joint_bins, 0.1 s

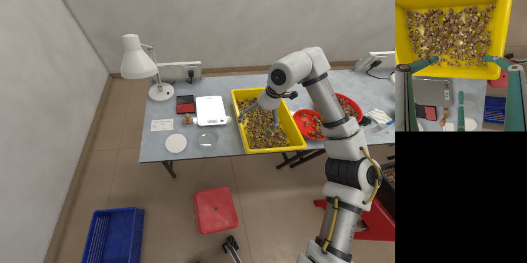R joints 152 53 -89 61 -94 116 57, 733 -449 148, 8 -12 -99, -60 78 -14, 128, tips 0 -70 199, 61 35 200, -61 35 200. Torso joints 15. Base. Camera 518 -39 695, 44 -22 -87, -45 -89 0

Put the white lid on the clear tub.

125 120 130 126 131 128 135 188 128 128 128 128 128 128 128 128 128 128 128 128 128
